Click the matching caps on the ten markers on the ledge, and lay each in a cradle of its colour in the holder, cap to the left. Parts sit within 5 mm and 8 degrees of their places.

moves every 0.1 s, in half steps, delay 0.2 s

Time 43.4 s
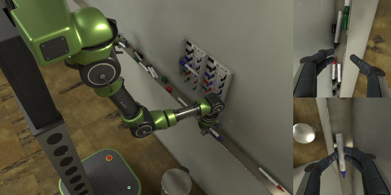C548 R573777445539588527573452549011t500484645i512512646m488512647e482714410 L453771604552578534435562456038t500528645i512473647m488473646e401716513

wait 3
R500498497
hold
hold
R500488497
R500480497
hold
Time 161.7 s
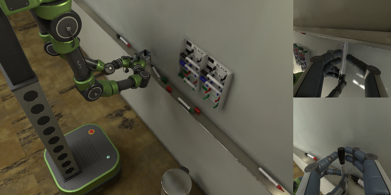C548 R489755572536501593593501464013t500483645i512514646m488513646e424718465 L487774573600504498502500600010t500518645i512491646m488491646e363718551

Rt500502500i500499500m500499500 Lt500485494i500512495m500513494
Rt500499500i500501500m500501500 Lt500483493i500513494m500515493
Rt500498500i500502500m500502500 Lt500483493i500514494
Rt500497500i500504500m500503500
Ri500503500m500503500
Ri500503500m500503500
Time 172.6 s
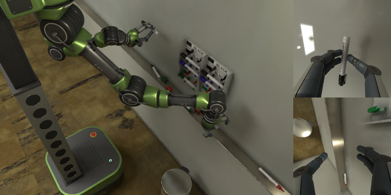C548 R576754425544585530570447547073t500454646i512545647m488545647e481699433 L501695543584489553509599506010t500519645i512492646m488493646e378717532

L496498499 B500441500
B500439500
B500439500
B499441499
B500444500
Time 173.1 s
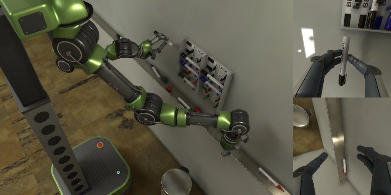C548 R592755399544585530570447547073t500454646i512545647m488545647e497698407 L518695517584489553509599506010t500519645i512492646m488493646e395717507

B500449500
B500454500
B499462499
B500470500
B500480500
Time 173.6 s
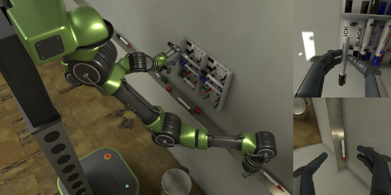C548 R608755375544585530570447547073t500454646i512545647m488545647e511699386 L534695493584489553509599506010t500519645i512492646m488493646e409717486

B500489500
hold
hold
hold
hold
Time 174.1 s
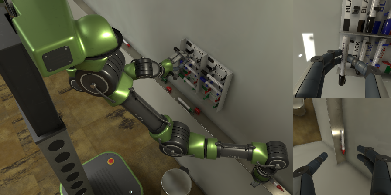C548 R611755370544585530570447547073t500454646i512545647m488545647e514699381 L537695488584489553509599506010t500519645i512492646m488493646e412717481

hold
L524498507500502500500
R497498501 L544498521
L553498532500502500500
L546500532
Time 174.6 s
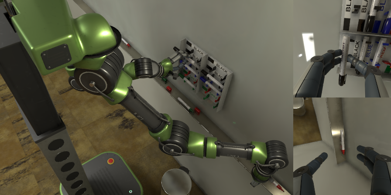C548 R611755370544585530570447547073t500454646i512545647m488545647e514699381 L540694489585489552509599506010t500519645i512492646m488493646e414717481

L532502524
L519506515
L508512506
L501516503t500491497i500507497m500507497
L499514502t500497499i500503499m500502499
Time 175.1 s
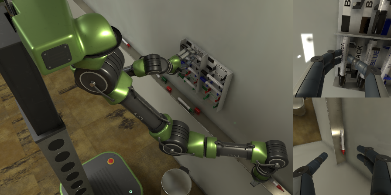C548 R611755371544585530570447547073t500454646i512545647m488545647e514699381 L547695494585489552509599506010t500519645i512492646m488493646e420716481

L496508502t500501500i500499500m500499500
Lt500502500i500498500m500498500
Lt500503500i500497500m500497500
L497498501t500504500i500496500m500496500
Lt500505500i500490500m500489500
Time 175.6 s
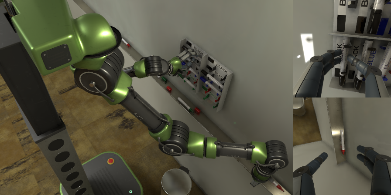C548 R611755371544585530570447547073t500454646i512545647m488545647e514699381 L548698494585489552508599506014t500522645i512490647m488491647e419716481

Lt500502500
Lt500499501i500493500
Lt500496501
hold
L496498499
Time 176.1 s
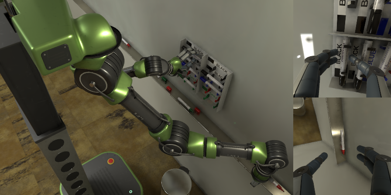C548 R611755370544585530570447547073t500454646i512545647m488545647e514699381 L548698494585489552508599506027t500524646i512480647m488480647e419716481

hold
hold
L496498499
hold
L494498501
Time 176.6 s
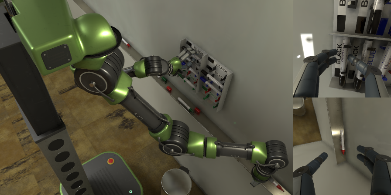C548 R611755370544585530570447547073t500454646i512545647m488545647e514699381 L548698494585489552508599506025t500522646i512480647m488479647e419716481

L494498501
hold
hold
L484498491
L471498482
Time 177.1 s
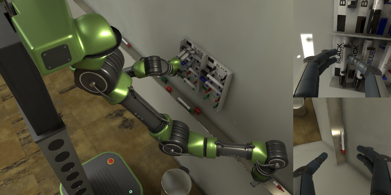C548 R611755371544585530570447547073t500454646i512545647m488545647e514699381 L547698494585490552508599506025t500522646i512480647m488479647e419716481

L451498469
R497496501 L439502465499500502500t500504500i500496500m500496500
R504494505501500498500 L431530491489500516500t500512500i500487500m500488500
R513490509 L430564527480498532500t500513500i500487500m500487500
R518488512502500497500 L434592557472496544500i500490500
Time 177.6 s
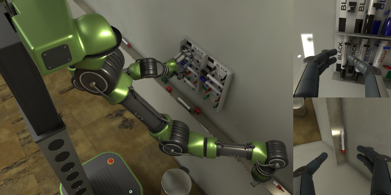C548 R611755370544585530570447547073t500454646i512545647m488545647e514699381 L540698489585490552508600506029t500524646i512478647m488478647e412717481

R520490514 L438606569470496547500
R516492511 L446612572468496546500
R512496508 L453614572469496545500
R507496505 L460614572469496545500
L466614574468496546500
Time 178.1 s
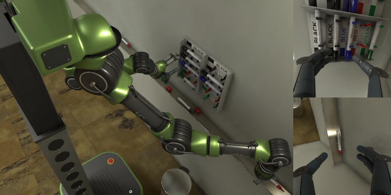C548 R615753373545584531570445546073t500454646i512545647m488545647e518696381 L527719501581526552477596487052t500535646i512466647m488466647e405718485

R501496503 L473610571468496546500
R501498503 L480604569469496545500
L485588557473498540500
R501498503 L487570547479498531500
L491542528486498520500
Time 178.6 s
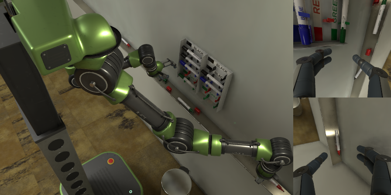C548 R617753373545584531570445547073t500454646i512545647m488545647e518695382 L521743515566561544449579466052t500535646i512466647m488466647e412718488

L495520514
L497506505498500503500
hold
L497498501
hold
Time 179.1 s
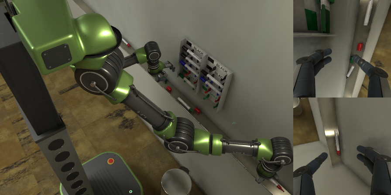C548 R617753373545584531569445547073t500454646i512545647m488545647e519695382 L520751520558572539440570460052t500535646i512466647m488466647e415717490

hold
hold
L499498502
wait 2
R497502501 L497504501
R497512501e504512501 L497514501e503514499
R497530501e504530501 L497532501e503532499
R497548501e504546501 L498550499e503548499
R497562501e504552501 L498562499e502554501
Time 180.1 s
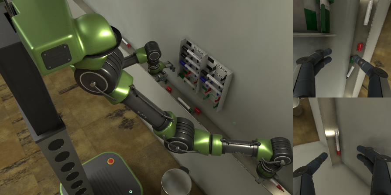C548 R617754373545584531570445547073t500454646i512545647m488545647e519697382 L520752520558572539440570460052t500535646i512466647m488466647e416719490

R497562501e504552501 L498564499e500554500
R497556501e503550499 L497558501e502554501
R497552501e503550499 L497552501e502552501
R497548501e503550499 L497550501e502552501
R497548501e503550499 L497550501e503552499
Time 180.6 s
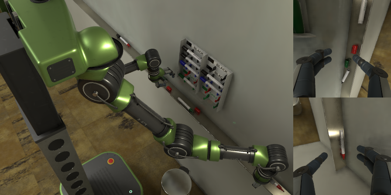C548 R617767373545584531570445547073t500454646i512545647m488545647e519708382 L521765520558572539440570460052t500535646i512466647m488466647e415730490

R497548501e503550499 L497548501e504552501
R497540501e503550499 L497540501e504552501
R497526501e503540499 L497526501e506542502
hold
hold
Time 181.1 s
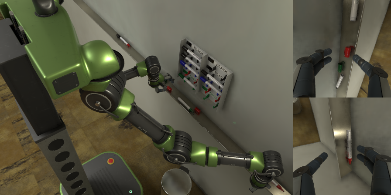C548 R617777373545584531570445546073t500454646i512545647m488545647e519719382 L520775520558572539440570460052t500535646i512466647m488466647e416741490

hold
hold
R509516511499500502500
R518534520498500503500
R519542522
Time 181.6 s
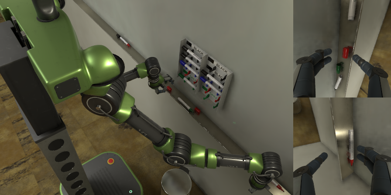C548 R617779374545584531570445547073t500454646i512545647m488545647e519720382 L520776520558572539440570460052t500535646i512466647m488466647e416742490

R511538515
R501526506
R496514499 L497498501
R487504494
R481502489i500499500
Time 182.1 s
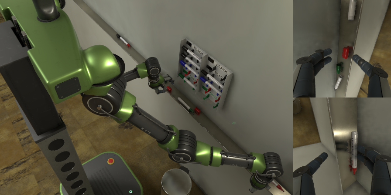C548 R620786376544585530570447547074t500454646i512545647m488545647e523716383 L521776520558572539440570460052t500535646i512466647m488466647e416742490

R477500487499500502500m500498500
R476500486i500497500
R476502486m500497500
R477500487m500497500
R484492491i500496500
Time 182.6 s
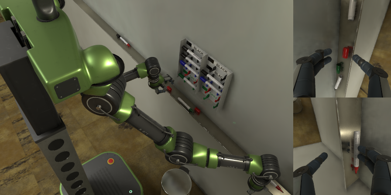C548 R616786374544585530570447547075t500454646i512546647m488546646e520719382 L521776520558572539440570460052t500535646i512466647m488466647e416742490

R492482497m500496500
R509476508i500496500
R524474519i500499500m500499500
R527482521i500501500m500501500
R520488516i500502500
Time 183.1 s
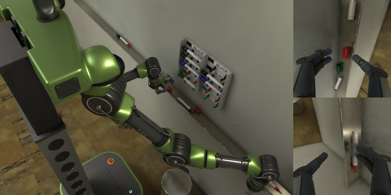C548 R617783374544585530571447547071t500454646i512543647m488543646e520719382 L521776520558572539440570460052t500535646i512466647m488466647e416742490

R510492510
Rm500501500
R499496502
hold
hold
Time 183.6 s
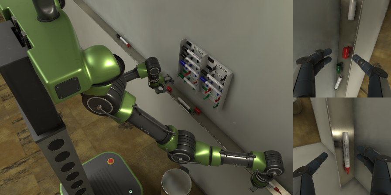C548 R620782376544585530571447547073t500454646i512544647m488544646e523717383 L521776520558572539440570460052t500535646i512466647m488466647e416742490

R497496501496500502500t500505500i500495500m500495500
R500494500493500507500
R500492500492500512500t500505500i500495500m500495500
R500494500492500512500t500502500i500498500m500498500
R501504503494500508500t500506500i500496500m500496500
R501516503t500502500i500499500m500499500
R501524503t500505500i500496500m500496500
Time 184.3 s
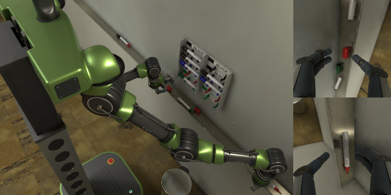C548 R620782376538589526574454550061t500460646i512539647m488539646e527713383 L521776520558572539440570460052t500535646i512466647m488466647e416742490

R499526502t500504500i500496500m500496500
R497520501499500502500t500505500i500495500m500495500
R496510499t500505500i500495500m500495500
R494498498498500503500t500505500i500495500m500495500
Rt500505500i500495500m500495500
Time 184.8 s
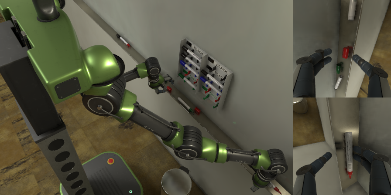C548 R620787376537590525574456550050t500467646i512534647m488534647e529710383 L521776520558572539440570460052t500535646i512466647m488466647e416742490

R492494497498500503500t500505500i500495500m500495500
R494494498498500503500t500505500i500495500m500495500
R492492497498500503500t500505500i500495500m500495500
R494492498498500503500t500505500i500495500m500495500
R492494497498500503500t500505500i500495500m500495500
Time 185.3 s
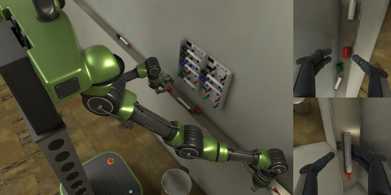C548 R620786376535590524575457551039t500474646i512529647m488529647e529710384 L520776520558572539440570460052t500535646i512466647m488466647e416742490

R494494498498500503500t500505500i500494500m500495500
R494494501498500503500t500505500i500494500m500495500
R496494502498500503500t500505500i500494500m500495500
Rt500505500i500494500m500495500
R496496499t500500499i500493500m500494500
